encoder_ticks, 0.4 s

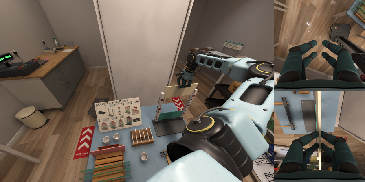R joints 37 110 -51 80 108 -76 6, 319 -663 1218, 8 -4 -100, 86 -51 9, 0, tips 19 -8 130, 19 7 131, -19 7 130, -19 -8 130. L joints 95 133 -84 130 -87 100 -93, 204 499 1226, 0 0 -100, 0 -100 0, 12, tips 19 15 131, 19 -14 131, -19 -14 131, -19 14 131. Torso joints 918. Base. Head -40 40. Camera 116 -55 1628, 59 -49 -64, -64 -77 0
2466,3302,1472,2963,3273,1181,2114,0,19,-8,130,19,7,131,-19,7,130,-19,-8,130,3132,3556,1088,3523,1063,3182,995,12,19,15,131,19,-14,131,-19,-14,131,-19,14,131,918,0,0,2048,1593,2503

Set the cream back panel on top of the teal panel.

2446,3248,1364,2958,3269,1318,2115,0,19,11,119,19,-25,109,-19,-23,108,-19,23,110,3132,3556,1088,3523,1063,3182,995,13,19,15,131,19,-14,131,-19,-14,131,-19,15,131,918,0,0,2048,1593,2503
